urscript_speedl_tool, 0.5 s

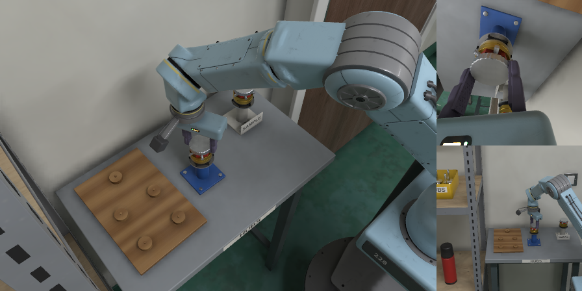R -59 673 514, 0 100 0, -93 0 37, 48. Camera 805, 0 80 59, 100 0 0

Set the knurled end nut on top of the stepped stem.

speedl(in_tool([-0.042, -0.025, 0.000, -0.01, 0.00, 2.13]), a=5)
rq_move(119)
